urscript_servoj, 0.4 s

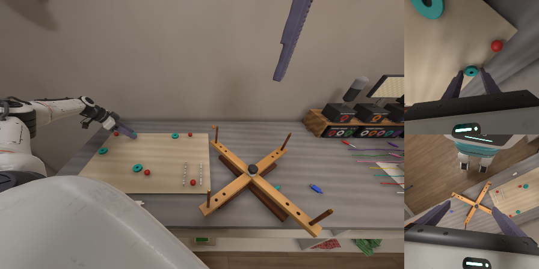R joints 149 1 -110 62 150 -105 58, 372 7 474, 0 0 -100, 0 100 0, 128. L joints 67 86 -97 45 143 -59 -79, 392 723 28, 47 -16 -87, 32 95 0, 52. Torso joints 349. Base. Head 36 40. Camera 139 49 528, 62 44 -64, 58 -81 0
servoj([2.6067, 0.0246, -1.9191, 1.0896, 2.6135, -1.8350, 1.0180]) # right
rq_move(0) # right
servoj([1.1775, 1.5055, -1.7005, 0.7781, 2.4970, -1.0214, -1.3737]) # left
rq_move(152) # left
set_torso([0.349])
set_base([0.000, 0.000, 0.0000])
set_head([0.6198, 0.7002])

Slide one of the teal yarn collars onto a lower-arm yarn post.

servoj([1.1767, 1.5021, -1.6996, 0.7713, 2.4986, -1.0241, -1.3765]) # left
rq_move(232) # left
set_base([0.000, 0.000, 0.0004])
